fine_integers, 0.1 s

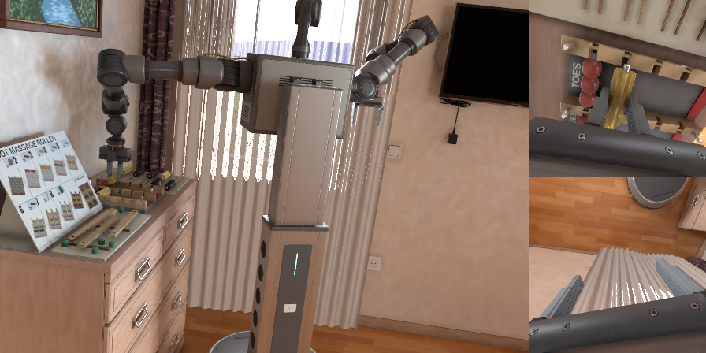R 343 -451 348, 0 0 -100, 0 100 0, 110. L 260 621 68, 0 0 -100, -35 -94 0, 27. Base. Camera -1693 612 601, 93 -28 -24, -26 -96 11
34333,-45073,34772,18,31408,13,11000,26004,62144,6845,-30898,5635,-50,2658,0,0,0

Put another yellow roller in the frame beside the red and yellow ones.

34431,-45107,34729,18,31414,11,11000,26008,62183,6494,-30867,5778,-62,0,3,1,-1
